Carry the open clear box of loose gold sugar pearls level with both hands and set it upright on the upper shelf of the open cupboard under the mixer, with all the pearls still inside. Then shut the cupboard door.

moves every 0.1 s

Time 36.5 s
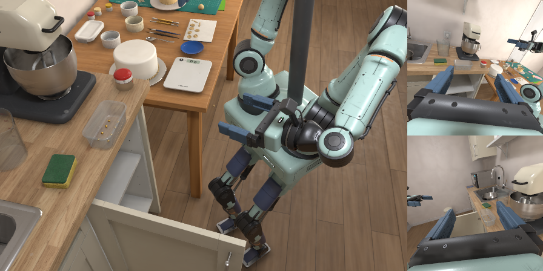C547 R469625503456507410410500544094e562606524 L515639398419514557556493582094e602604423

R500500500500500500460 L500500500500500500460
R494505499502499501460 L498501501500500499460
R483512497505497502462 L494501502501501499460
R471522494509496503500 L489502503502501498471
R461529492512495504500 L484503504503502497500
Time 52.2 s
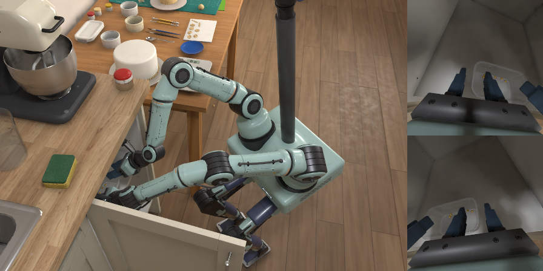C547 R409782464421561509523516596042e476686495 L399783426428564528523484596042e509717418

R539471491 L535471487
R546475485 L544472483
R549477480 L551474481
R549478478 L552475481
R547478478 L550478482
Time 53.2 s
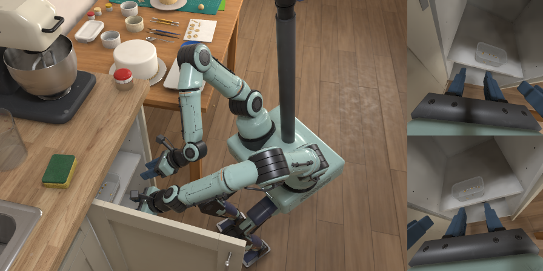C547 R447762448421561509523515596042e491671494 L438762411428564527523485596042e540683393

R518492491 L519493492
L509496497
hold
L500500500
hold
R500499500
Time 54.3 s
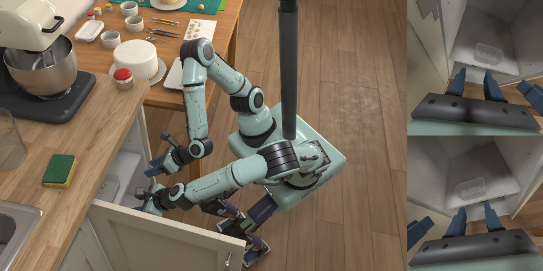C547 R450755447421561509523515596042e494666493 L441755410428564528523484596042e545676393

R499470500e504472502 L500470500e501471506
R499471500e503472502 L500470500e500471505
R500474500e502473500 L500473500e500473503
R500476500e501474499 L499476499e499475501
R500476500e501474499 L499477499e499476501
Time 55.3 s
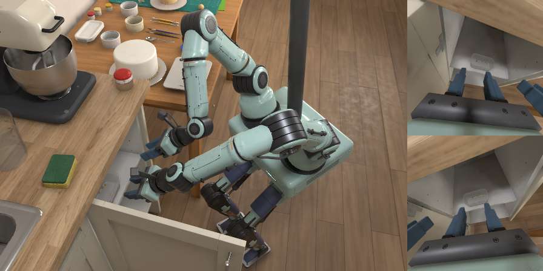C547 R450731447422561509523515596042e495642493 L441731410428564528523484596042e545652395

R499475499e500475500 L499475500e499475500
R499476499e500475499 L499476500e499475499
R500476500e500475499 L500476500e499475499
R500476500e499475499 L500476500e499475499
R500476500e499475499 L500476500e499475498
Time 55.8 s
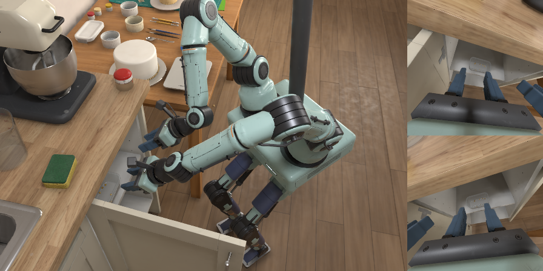C547 R450720446422561509523515596042e495631493 L441720410428564528523484596042e545641395

R499475500e499474499 L500475499e499474498
R500474500e499473499 L499474499e499473498
R499474500e498472498 L499474500e499473497
R500476500e497472497 L500476500e498473494
R500478500e495473494 L500478500e498474491
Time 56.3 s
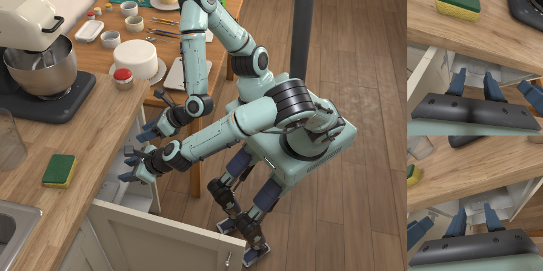C547 R449709446422561509523516596042e494619492 L441709410428564528523485596042e544629394

R500482500e493474491 L500482500e497477486
R500488500e494480491 L501488501e497484487
R501495501e497488494 Le499491491
hold
hold
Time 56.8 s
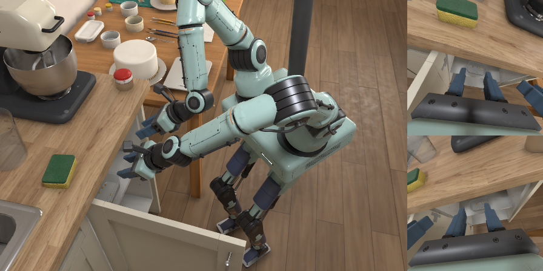C547 R450706447422561509523515596042e492611489 L441705410428564528523484596042e543622389

hold
hold
hold
R497494497500501499540 L504499486498502503540
R495489495499502498540 L508499472497504506540
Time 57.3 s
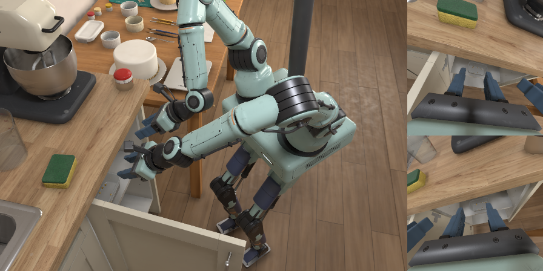C547 R449704446422562509524515596065e493611489 L442705408427563528525486596059e544623388

R492484493499502498540 L511499456495505507540
R491482492499502498514 L511497449495506507520
R489481492500503498500 L511496445495506506500
R489480492499503497500 L510495442495505504500
R490480492499503497500 L509493440495504501500
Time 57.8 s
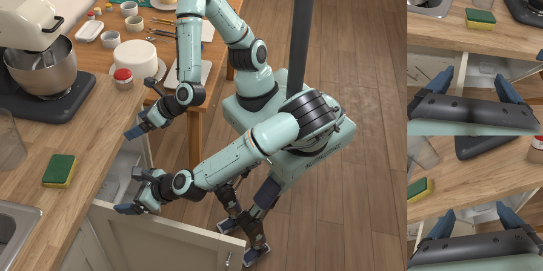C547 R445696443425565512528516595094e494610492 L447704384424558530534496594094e550625381

R490480492499503498500 L507491439495503499500
R490481492499503498500 L504489441496503497500
R490482492499503498500 L501492442497502495500
R491483492499503498500 L500505448497500494500
R492486494500502498500 L499521458497499493500
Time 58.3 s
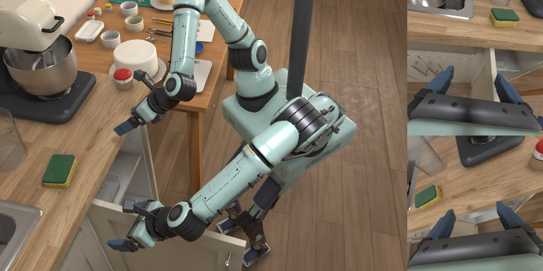C547 R441688439428568514533516593094e495609494 L448702359429565529537499593094e547630379

R495491496 L500535474498499494500
L500541487498499496500
L501541497499499498500
L502536502499499498500
L509525511499501498500
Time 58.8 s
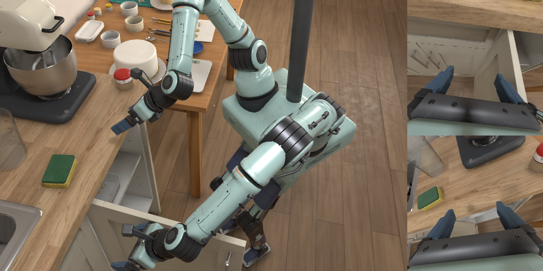C547 R440687438429568515534515593094e495609494 L449719354433569526536499593094e541640376

L517514520499503497500
L524506530498504497500
L528504538498504496500
L532505546498505495500
L534507554498506495500
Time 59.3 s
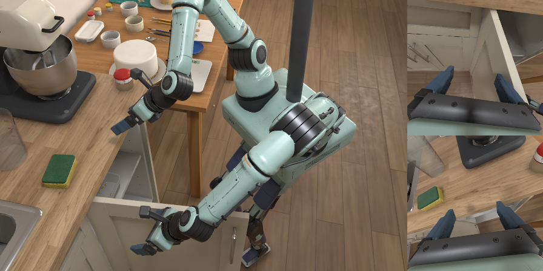C547 R440687438429568515534515593094e495609494 L460723369439574528541499591094e546632378

L530506553
L524506554499503497500
L518507555500500498500
L513506557
L507506557500498500500
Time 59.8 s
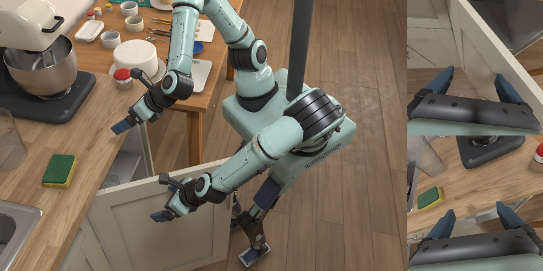C547 R440687438429568515534515593094e495609494 L469726394441576528542499591094e553625380

L503506555500497500500
L498506556501496501500e508536467
L494506558501495502500e500549464
L486502556501493504500e487554471
L480501555501491506500e473553484
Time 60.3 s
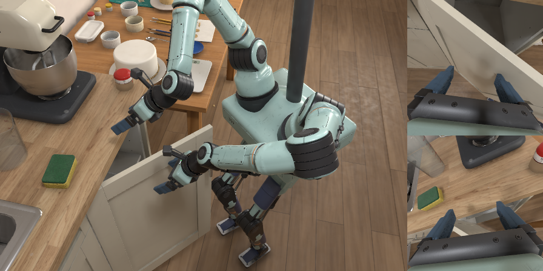C547 R440687438428568515534515593094e495609494 L467728419437574524535500594094e553639369

L475501554502490506500e461552495
L471503553502489507500
L468503549502489507500
L465504545502488507500
L465503539501488507500
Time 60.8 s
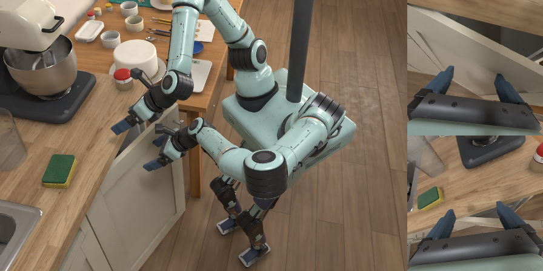C547 R440687438429568515534515593094e495609494 L453730442427567514518499598094e533661372

L465503535501488507500
L467502529500489507500
L469502524500490506500
L473502519500491506500
L476502515500492505500
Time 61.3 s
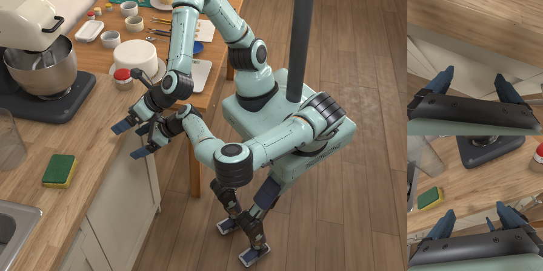C547 R440687438429568515534515593094e495609494 L439731454419559502502500600094e517672386

L481501511500493504500
L484500509500495503500
L490500506500497503500
hold
hold
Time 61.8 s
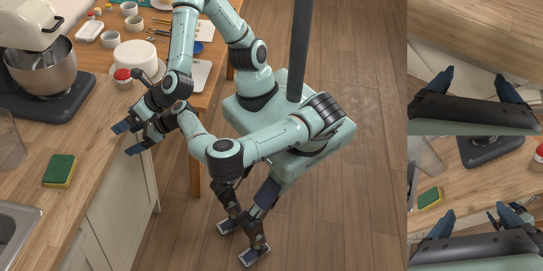C547 R440687438428568515534515593094e495609494 L434731457417555497496500600094e512676393

hold
L511496497
L524491494
L536486491
L540484490
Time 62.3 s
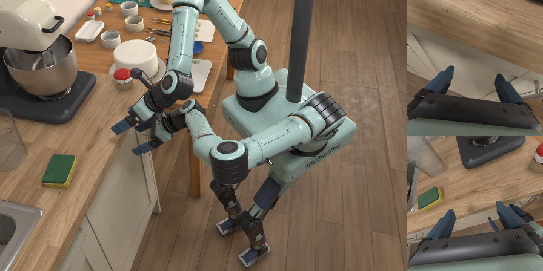C547 R440687438429568515534515593094e495609494 L443727455417555497496500600094e514674390

L537486491
L532488492
L520493495
L510497497
hold
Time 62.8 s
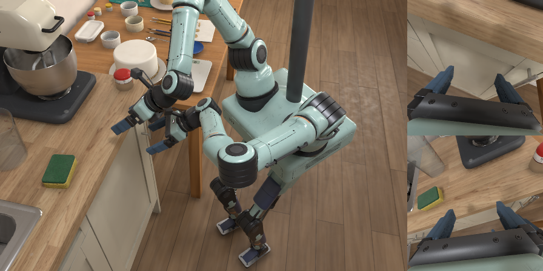C547 R440687438428568515534515593094e495609494 L453723452417555497496500600094e519669384

hold
hold
hold
hold
hold
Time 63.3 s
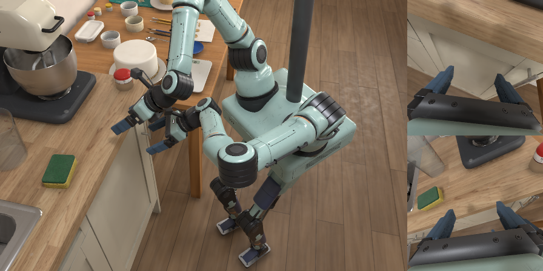C547 R440687438429568515534515593094e495609494 L453723452417555497496500600094e519669384

hold
hold
hold
hold
hold
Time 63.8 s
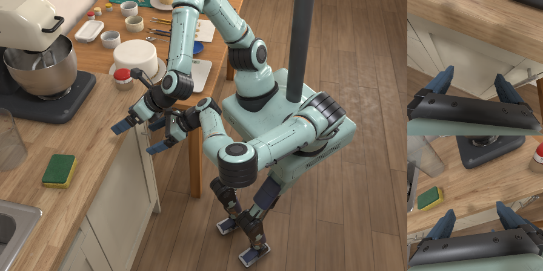C547 R440687438429568515534515593094e495609494 L453723452417555497496500600094e519669384

done
